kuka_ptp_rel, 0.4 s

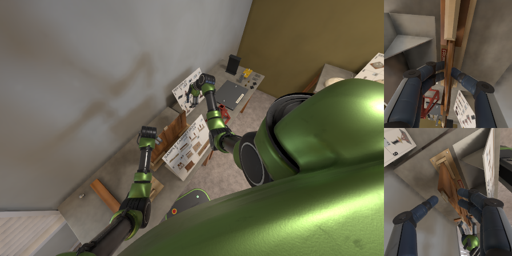R joints 20 27 81 29 -75 165, 657 -329 334, -3 32 -95, -100 -5 1, 36, tips 0 -27 146, 12 26 146, -12 26 146. L joints -28 12 86 -22 -69 -122, 553 -19 227, -1 -22 -97, 92 38 -9, 5, tips 0 11 144, 12 -11 146, -12 -11 145. Torso joints 816. Base. Camera 95 -35 1047, 45 -25 -86, -48 -88 0

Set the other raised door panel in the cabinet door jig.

R: PTP_REL {A1 -0.01, A2 0.06, A3 -0.12, A4 -0.01, A5 0.04, A6 -0.01}
L: PTP_REL {A1 0.02, A2 0.08, A3 -0.12, A4 0.02, A5 0.03, A6 -0.01}
L: GRIP(5.5)
L: SET_thumb({thumb_x 0.0, thumb_y 28.0, thumb_z 16.0})
L: SET_index({index_x 0.0, index_y -26.0, index_z 13.0})
L: SET_middle({middle_x 0.0, middle_y -25.1, middle_z 13.0})
